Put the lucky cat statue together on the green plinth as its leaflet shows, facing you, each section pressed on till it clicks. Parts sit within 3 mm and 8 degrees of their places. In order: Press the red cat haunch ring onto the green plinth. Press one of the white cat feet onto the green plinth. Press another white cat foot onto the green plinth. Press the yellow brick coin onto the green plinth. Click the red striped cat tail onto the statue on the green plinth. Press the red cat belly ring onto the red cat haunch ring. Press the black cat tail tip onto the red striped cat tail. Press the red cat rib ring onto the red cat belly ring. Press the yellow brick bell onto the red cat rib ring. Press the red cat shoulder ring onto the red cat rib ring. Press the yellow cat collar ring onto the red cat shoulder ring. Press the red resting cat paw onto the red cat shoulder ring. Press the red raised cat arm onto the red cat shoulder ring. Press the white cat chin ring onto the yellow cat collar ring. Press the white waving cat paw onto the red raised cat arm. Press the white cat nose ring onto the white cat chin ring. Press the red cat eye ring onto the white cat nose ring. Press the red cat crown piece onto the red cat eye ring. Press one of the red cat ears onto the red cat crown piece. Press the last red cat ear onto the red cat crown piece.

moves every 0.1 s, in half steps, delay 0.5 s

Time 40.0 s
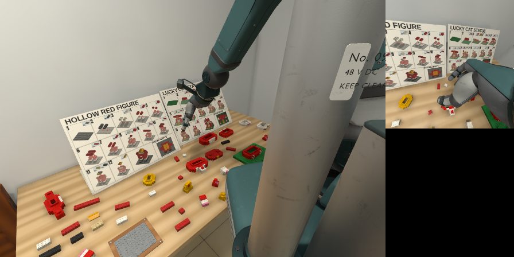C527 R489569404458590485498515599033t515514624i515580625m506543575e548453336

R500458500e500458500
R500458500e500458500
R500458500e500458500
R500458500e500456500
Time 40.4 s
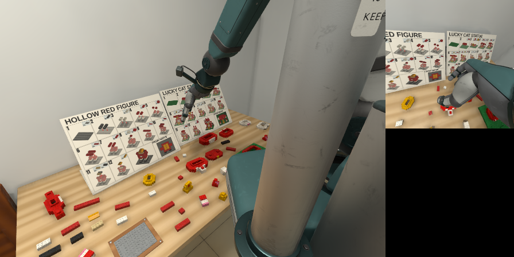C527 R489560404458590485498515599033t515514624i515580625m506543575e548444336

R500456500e500456500
R500456500e500456500
R500454500e501456498
R501458498e500458500
